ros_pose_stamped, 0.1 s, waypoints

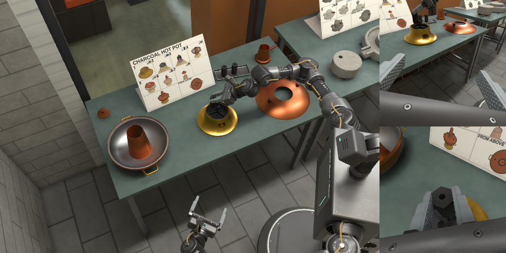R 644 -443 165, 82 0 -57, 0 -100 0, 28. L 542 133 206, -12 -97 -20, -97 16 -18, 110. Base. Camera 436 681 1623, 16 -53 -83, -97 -23 -4
right_pose: {position: {x: 0.6435, y: -0.4429, z: 0.1647}, orientation: {x: 0.886, y: 0.000, z: 0.463, w: 0.002}}
right_gripper: {position: 0.0283}
left_pose: {position: {x: 0.5423, y: 0.1325, z: 0.2065}, orientation: {x: 0.458, y: -0.626, z: 0.460, w: 0.432}}
left_gripper: {position: 0.1100}
base: {forward: 0.0000, left: 0.0000, turn_left: 0.000}

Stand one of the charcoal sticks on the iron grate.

right_pose: {position: {x: 0.6425, y: -0.4428, z: 0.1598}, orientation: {x: 0.886, y: -0.004, z: 0.464, w: 0.003}}
right_gripper: {position: 0.0000}
left_pose: {position: {x: 0.5422, y: 0.1327, z: 0.2066}, orientation: {x: 0.458, y: -0.626, z: 0.460, w: 0.432}}
base: {forward: -0.0002, left: 0.0000, turn_left: 0.000}
